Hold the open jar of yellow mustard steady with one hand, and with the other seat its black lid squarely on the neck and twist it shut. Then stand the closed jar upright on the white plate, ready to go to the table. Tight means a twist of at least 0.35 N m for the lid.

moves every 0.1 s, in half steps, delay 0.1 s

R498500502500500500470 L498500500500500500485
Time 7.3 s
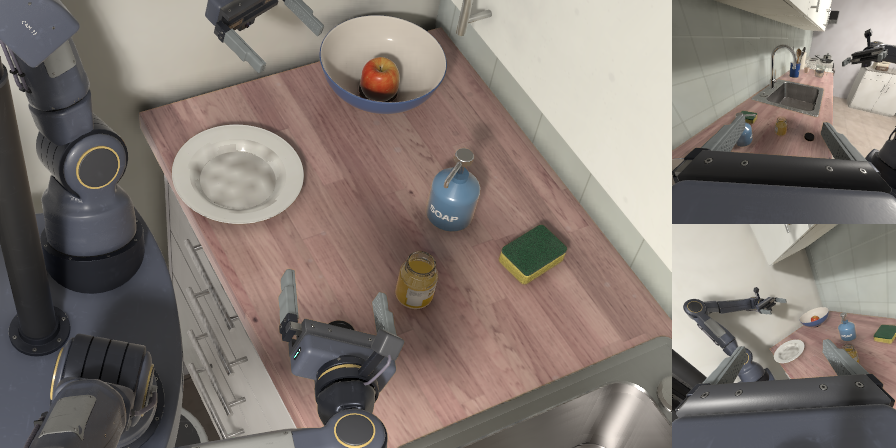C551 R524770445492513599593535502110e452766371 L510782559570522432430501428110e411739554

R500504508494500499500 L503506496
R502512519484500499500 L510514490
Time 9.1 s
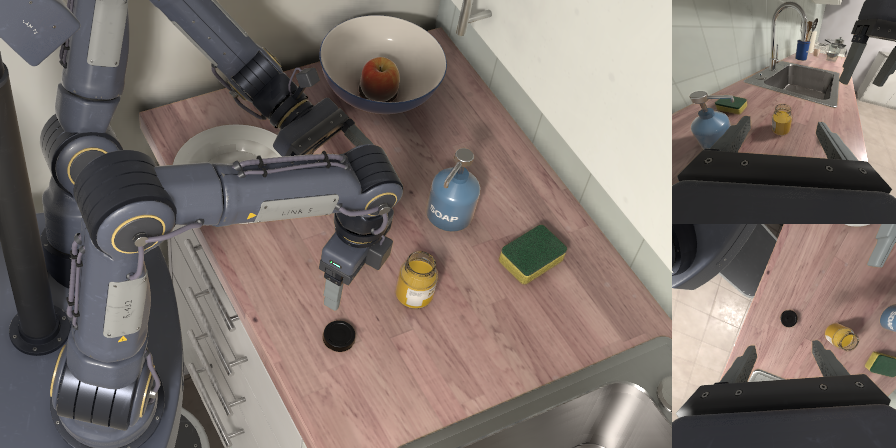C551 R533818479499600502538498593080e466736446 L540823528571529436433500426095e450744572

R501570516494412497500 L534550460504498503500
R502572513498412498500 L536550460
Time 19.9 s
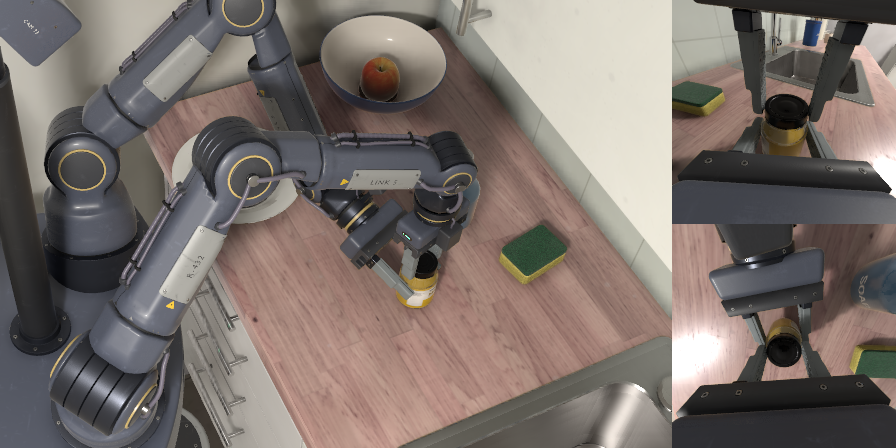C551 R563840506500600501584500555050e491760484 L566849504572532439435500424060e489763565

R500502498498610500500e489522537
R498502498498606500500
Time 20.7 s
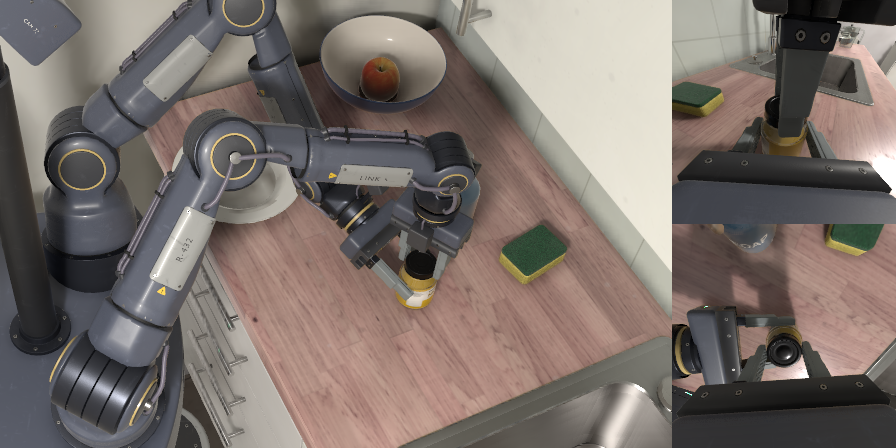C551 R563840506500600500582500443050e488764492 L565849504571532437434500425060e490764565

R498502498500508500500
hold
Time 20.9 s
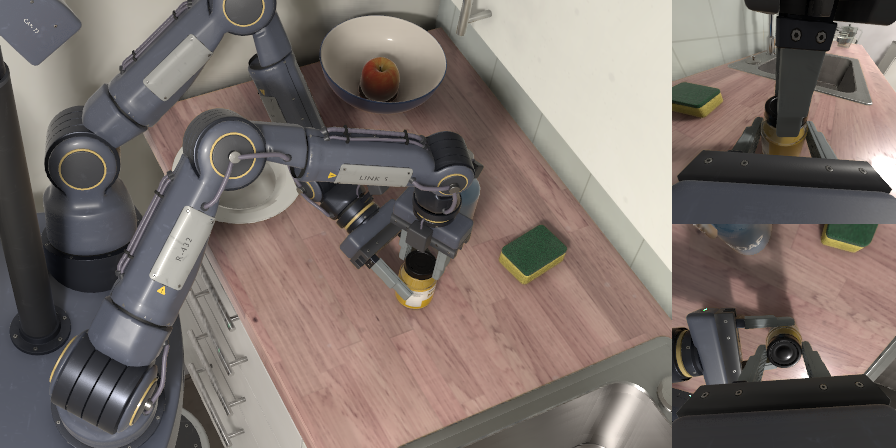C551 R563840506500600500581500442050e488764492 L565849504571532437434500425060e490764565

hold
R498502498500504500526
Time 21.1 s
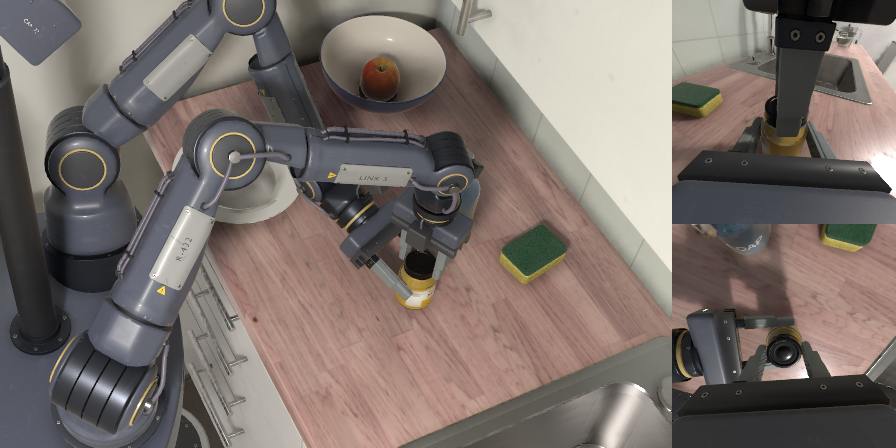C551 R563840506500600500581500442050e488764492 L565849504571532437434500425060e490764565

hold
hold
hold
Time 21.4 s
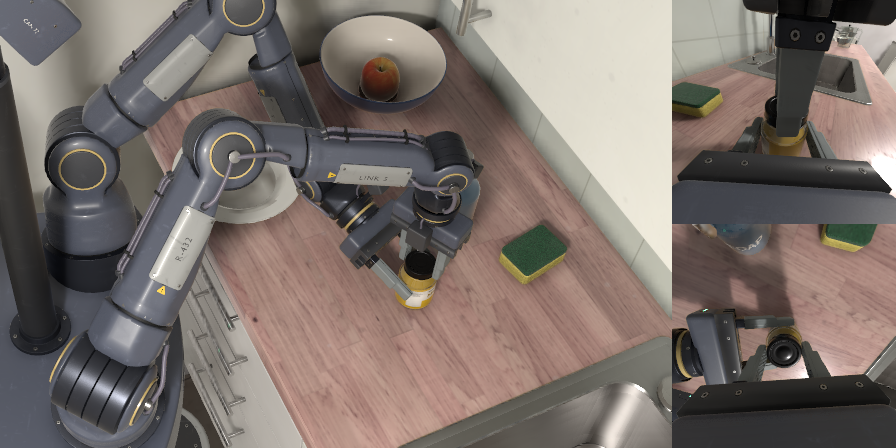C551 R563840506500600500581500441058e488764492 L565849504571532438434500425060e490764565

hold
hold
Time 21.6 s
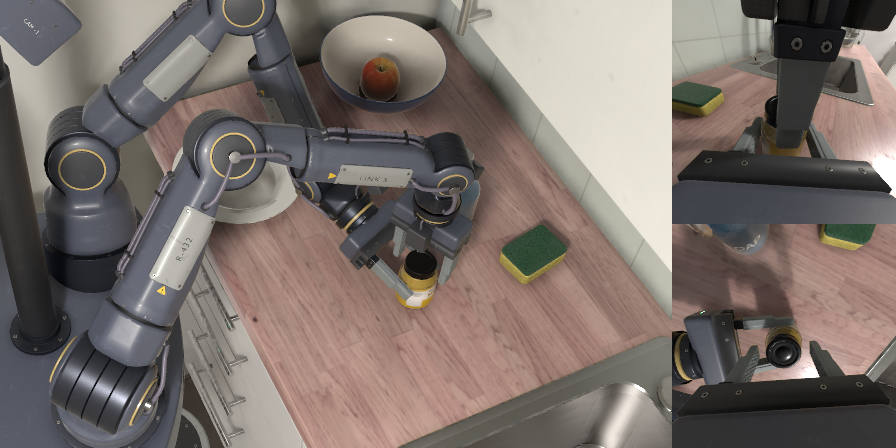C551 R563840506500600500580500440076e488765492 L565849504572532438435500424060e490763565

R498494500
R498478498507500495500
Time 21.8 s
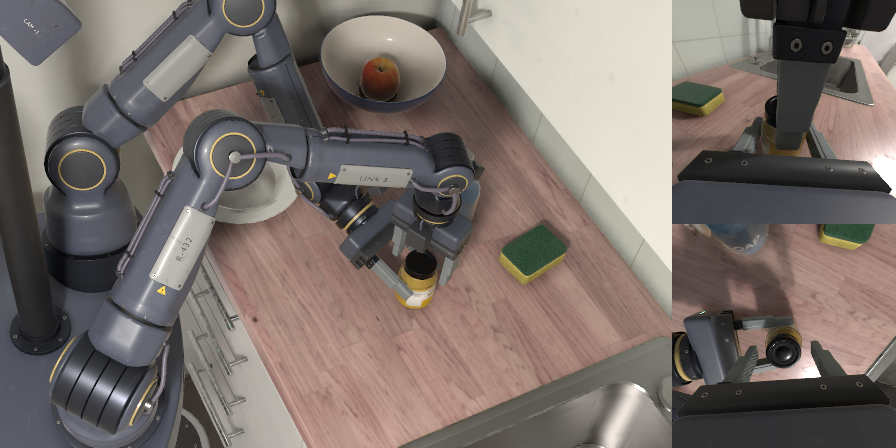C551 R563840506500600500580500440076e488765492 L565849504572532438435500424060e490763565

R495458495516500489500
R486436479530500481500e448434453
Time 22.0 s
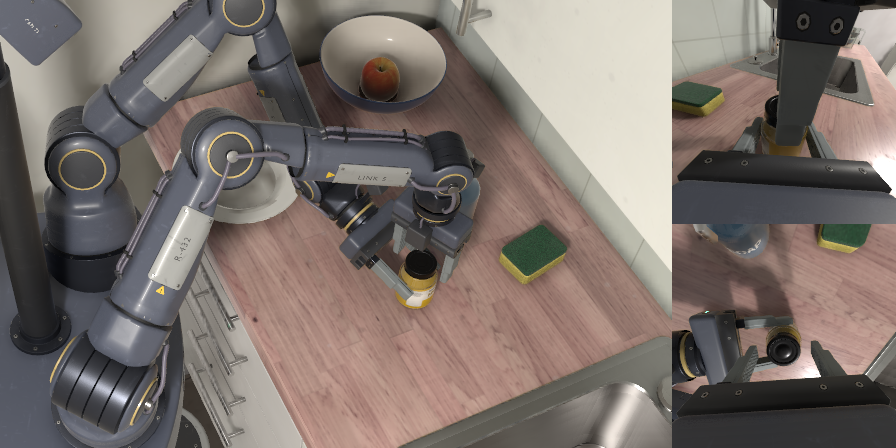C551 R563837506502600503580500440076e487763491 L565849504572532438435500424060e490763565

R475424462542500472500e427410423
R464430446554500466500e419400382
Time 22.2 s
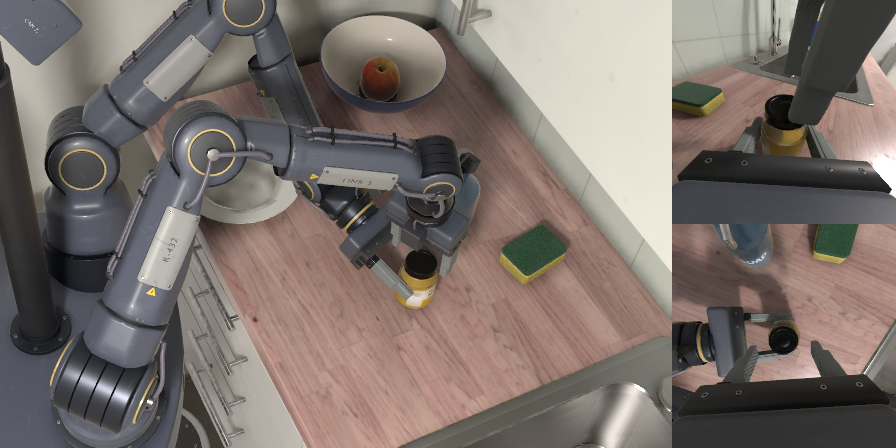C551 R561828503514597521580501440076e477751482 L565849504572532438435500424060e490763565

R459444437558500462500e425406343
R461460439558500462500
